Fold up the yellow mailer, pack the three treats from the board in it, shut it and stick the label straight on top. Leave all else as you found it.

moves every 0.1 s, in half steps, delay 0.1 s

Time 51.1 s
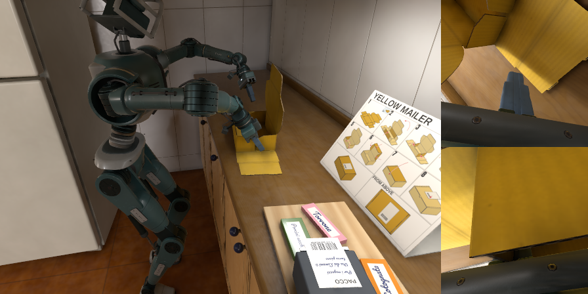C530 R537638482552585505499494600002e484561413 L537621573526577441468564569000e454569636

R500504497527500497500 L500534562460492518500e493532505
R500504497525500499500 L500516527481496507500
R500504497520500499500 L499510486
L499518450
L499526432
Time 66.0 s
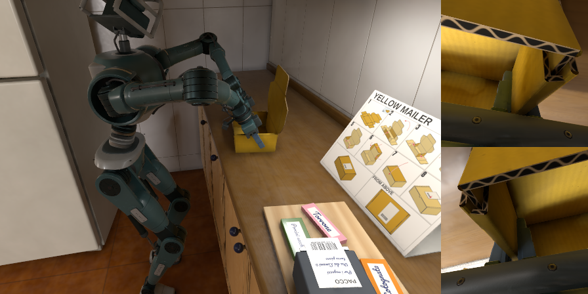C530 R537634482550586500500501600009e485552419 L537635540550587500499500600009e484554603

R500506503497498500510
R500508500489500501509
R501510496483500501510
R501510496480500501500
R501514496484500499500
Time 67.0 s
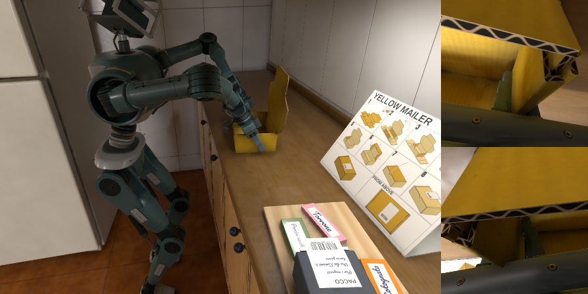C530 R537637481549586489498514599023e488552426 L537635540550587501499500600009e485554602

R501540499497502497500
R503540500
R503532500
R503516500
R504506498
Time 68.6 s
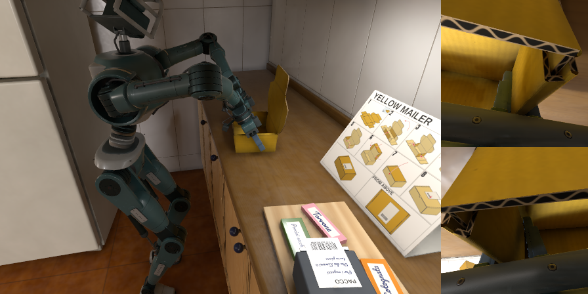C530 R537636481550586487499516599031e488552426 L537635540550587500499500600009e484554603

hold
hold
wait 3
R500498503510500498482
R500494506520500499467
R502496504523500499500
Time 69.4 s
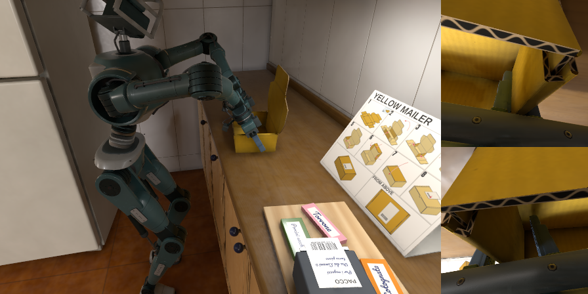C530 R537635482550586491499511599039e487552423 L537635540550587500499500600009e484554603

R502498504520500499466
R500500503511500499500
R501502501503500500500
R500506503492500500506
R500508500484500499512
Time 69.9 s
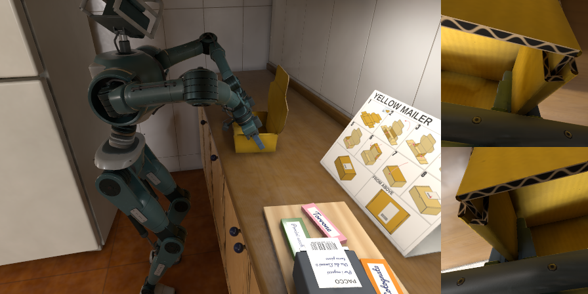C530 R537635482550587500500501600009e486553419 L537635540550587500499500600009e484554603

R500514497479500500500
R501514496479500500500
R500522497
R500530500494502500500
R500536500497502500500
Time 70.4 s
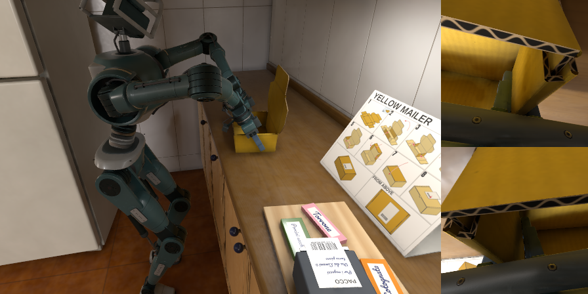C530 R537636481550586488499514599021e488553426 L537635540550587500499500600009e485554603

R500542500
hold
R501540499
hold
R504538498
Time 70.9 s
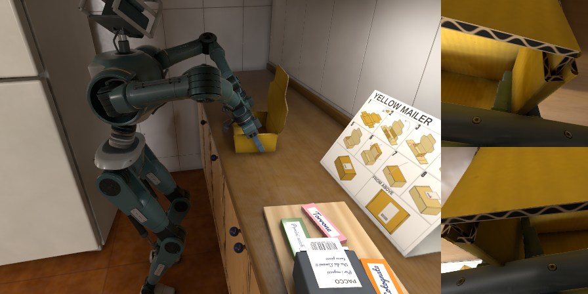C530 R537637481548587489498514599021e488553425 L537635540550587501499500600009e485554602

hold
hold
hold
hold
R504522498e506502514
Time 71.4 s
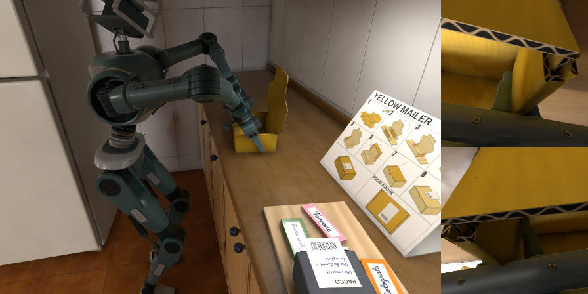C530 R536637481548587489498514599021e488553425 L537635540550587501499500600009e485555602

R504508498495502493503
R504496498
R504488498
R503490500
hold
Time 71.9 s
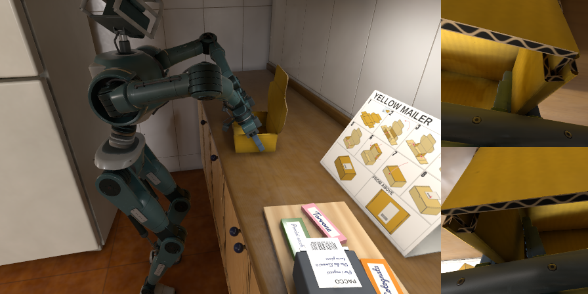C530 R537636481549586488499515599024e488551426 L537635540550587500499500600009e484554603

hold
hold
L500502503508500500510
R500500500 L502502504517500499512
L502506507523500499500
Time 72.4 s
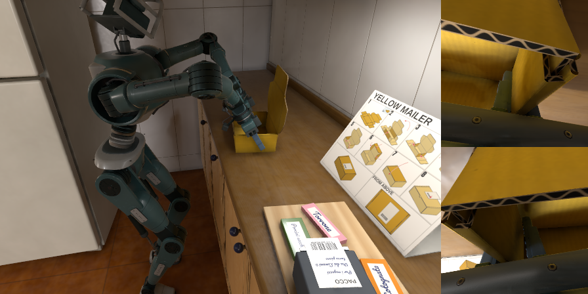C530 R537635481550586487499516599024e488551426 L537635540550587503499496600014e485553600

L500512506521500500500e514490461
L500518503513500501500
L500526500506500500500
L500532500
L500538500
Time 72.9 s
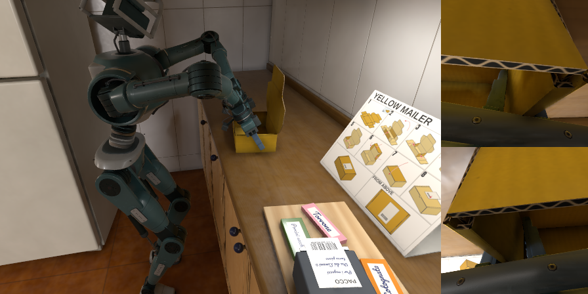C530 R537635481550585487499516599024e488551426 L537636541550586513500485599021e487552596

L500538500
hold
hold
hold
L504520501
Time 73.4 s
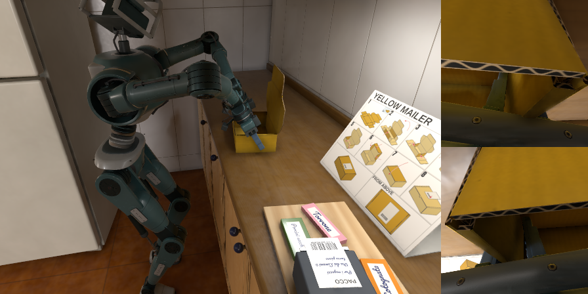C530 R536635481550585487499516599024e488551426 L537637541548587512501486599021e487553596

L503506500503498494497
L504496498494498492500
L503492497486498495500
L503492497481498497497
L501494496481498497500
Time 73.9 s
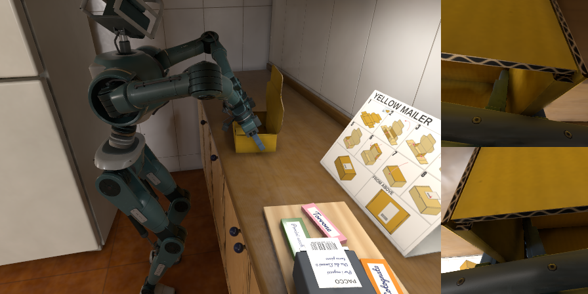C530 R537635481550586487499515599024e488551426 L537635540549587507500493600015e485553600

L500498497489500498500
L500500500496500499500
hold
hold
L500500500500500500503
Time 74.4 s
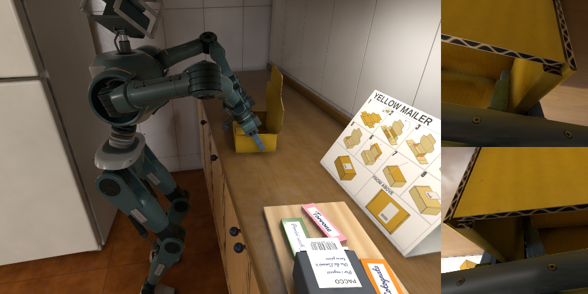C530 R537635481550586487499515599024e488551426 L537635540550587500499500600015e484553602

R500502500500500500497 L500500500500500500485
R500510500 L500502500
R500518500
R500522500
R501530499 L501504499
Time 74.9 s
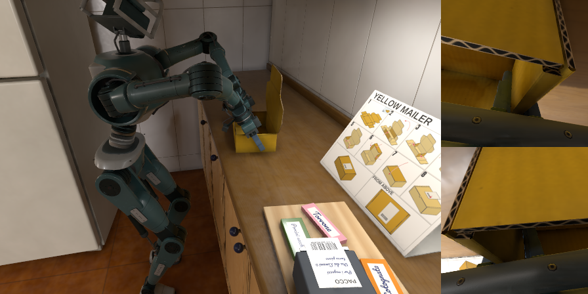C530 R537636481550586487499515599021e488552426 L537635540550587500499500600009e484553602

R501538499
R501546499
R501546499
hold
hold
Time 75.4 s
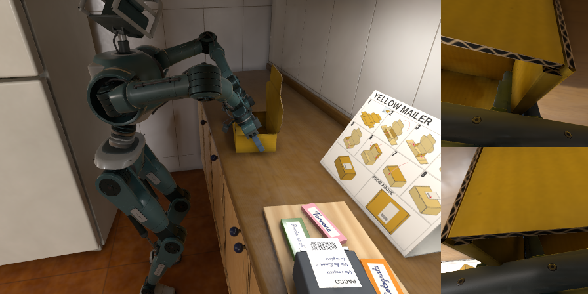C530 R537637481548587488499514599021e489553426 L537635540550587501499500600009e485554602

hold
R504526498
R504508498
R505494497
R506484500
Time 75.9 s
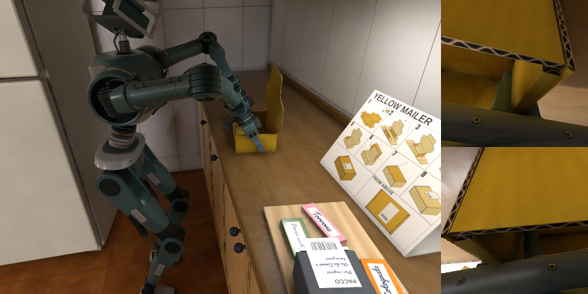C530 R536637481547587488499515599021e488552426 L537635540550587501499500600009e484554602

R506486500498500493503
hold
hold
R500500500
hold
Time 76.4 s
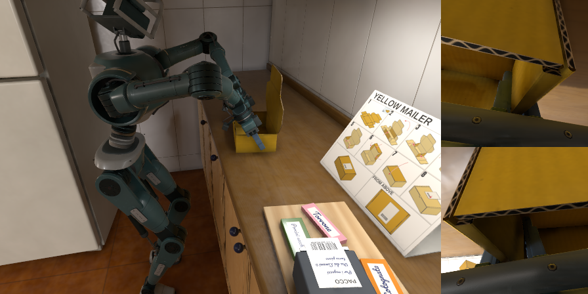C530 R537635481550586487499515599024e488551426 L537635540550587500499500600009e484553602

hold
R496476496500496500500 L501504493500496500500
R491450489500490500500 L500504482500490500500
R490434478500486500500 L501504469500486500500
R490430469501486501505e459458453 L501504463500482500500
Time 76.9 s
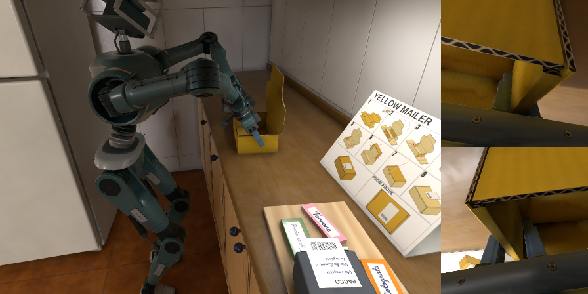C530 R536629480551586489496516599024e486548423 L537635538550587502496500600009e486554600

R479436470505502507500 L501504466500484500500
R460448472511522515512 L501504474500488500517
R443464470515536522500 L501504487
R434478465517544526511 L500496494
R430482464516548527500 L501458499
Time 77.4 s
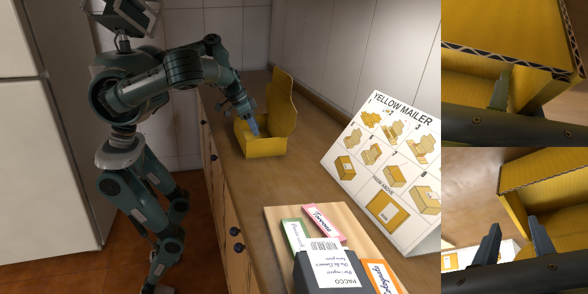C530 R526613471538592491508507599044e474540409 L538635531549587508484500599025e489554591

R430484464516548527510 L499422501499500501500
R429482466518548527500 L490408508499500504500
R429482466518548527510e455502457 L478414518500502508500
R430480467518548527500e452504457 L454438539500506518500
R435482471515544525500e455510460 L434464559497508527500
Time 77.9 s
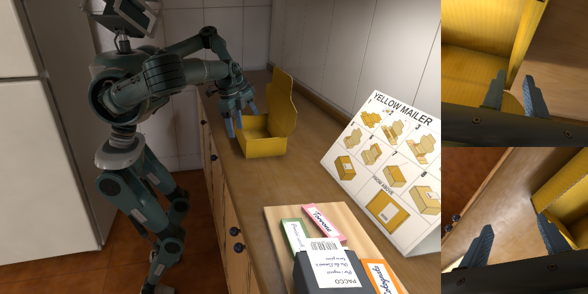C530 R507608461510599495550499586068e463540398 L534615533545589507485499599026e483544599

R459490482509526516500 L423478568497510533500
R487498494 L420482571497510533500e449498575
L419482572499510534500e444498571
L419480572499510534500
L417480571499510534500
